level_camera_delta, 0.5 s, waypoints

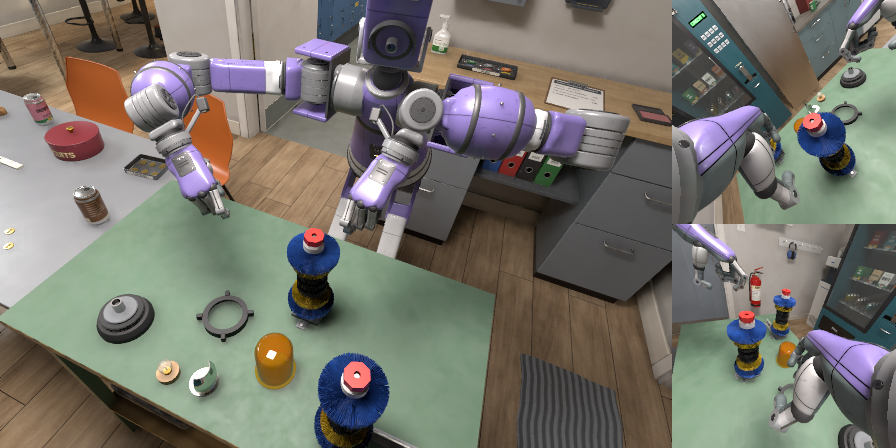R -188 518 564, 36 92 15, 38 0 -93, 30, tips 16 16 107, 16 78 108, 6 44 75, -10 40 66. L 86 480 494, 0 100 0, 61 0 79, 31, tips 16 -15 108, 16 -79 108, 6 -43 74, -10 -40 66. Base. Camera 776, 5 70 71, 100 -8 0

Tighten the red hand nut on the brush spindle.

R500499500500500500501t500501499i500500500m500500500r500500500 L545495504501527499501t500500500i500501500m500500500r500500500 B500500500
